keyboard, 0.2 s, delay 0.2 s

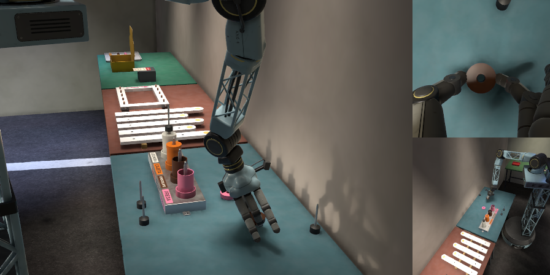R 154 740 1216, 38 92 6, 20 -2 -98, 50, tips 0 -38 176, 30 116 164, 0 35 178, -30 116 164. Camera 1576, 0 37 93, 100 -1 0

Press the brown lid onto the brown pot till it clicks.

> a26 r21 w26 q8 x15 index 0 -5 3 ring 0 -5 3
